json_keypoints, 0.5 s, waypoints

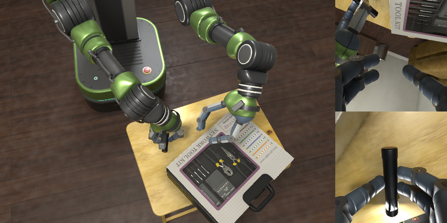R 712 126 667, 3 0 -100, -23 -97 -1, 12, tips 0 -15 145, 12 14 145, -12 13 145. L 775 230 816, 25 -73 -64, 89 43 -15, 30, tips 0 24 145, 12 -23 146, -12 -23 146. Camera 1073 53 1573, -45 10 -89, 19 98 1
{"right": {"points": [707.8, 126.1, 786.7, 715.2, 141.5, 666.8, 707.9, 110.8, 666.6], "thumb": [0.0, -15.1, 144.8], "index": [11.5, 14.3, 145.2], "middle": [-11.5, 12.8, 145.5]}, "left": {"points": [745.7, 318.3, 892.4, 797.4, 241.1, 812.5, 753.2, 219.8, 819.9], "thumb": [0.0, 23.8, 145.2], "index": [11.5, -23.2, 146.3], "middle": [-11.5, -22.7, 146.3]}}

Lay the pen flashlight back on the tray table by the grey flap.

{"right": {"points": [708.3, 126.4, 764.5, 712.7, 136.6, 644.6, 707.8, 117.2, 644.5], "thumb": [0.0, 12.8, 130.0], "index": [11.5, -5.7, 137.2], "middle": [-11.5, -9.3, 135.2]}, "left": {"points": [745.6, 318.3, 892.5, 797.4, 241.1, 812.6, 752.9, 219.7, 819.9], "thumb": [0.0, 23.8, 145.1], "middle": [-11.5, -22.6, 146.3]}}
